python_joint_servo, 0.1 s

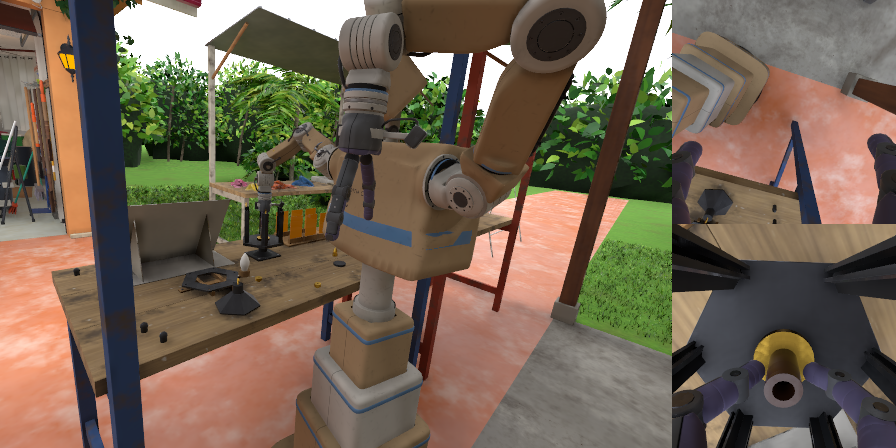R joints 34 113 -75 96 -49 15 7, 114 -665 113, -1 -1 -100, 27 96 -1, 30, tips 0 -23 146, 0 23 147. L joints 156 34 -122 110 -84 51 9, 315 284 410, 0 0 -100, 82 57 0, 126, tips 0 75 146, 0 -74 147. Torso joints 543. Base. Camera 584 658 515, -52 -82 -24, -85 52 9
right.servo_j([0.592, 1.977, -1.311, 1.672, -0.860, 0.260, 0.124])
right.gripper.move(0.030)
right.move_thumb(0.000, -0.023, 0.146)
right.move_index(0.000, 0.023, 0.147)
left.servo_j([2.718, 0.591, -2.131, 1.922, -1.458, 0.887, 0.152])
left.gripper.move(0.126)
left.move_thumb(0.000, 0.075, 0.146)
left.move_index(0.000, -0.074, 0.147)
torso.move(0.543)
base.move(0.000, 0.000, 0.000)

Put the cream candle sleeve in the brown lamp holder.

right.servo_j([0.591, 1.998, -1.291, 1.685, -0.879, 0.271, 0.124])
right.gripper.move(0.031)
right.move_index(0.000, 0.024, 0.147)
left.servo_j([2.719, 0.592, -2.131, 1.923, -1.458, 0.887, 0.151])
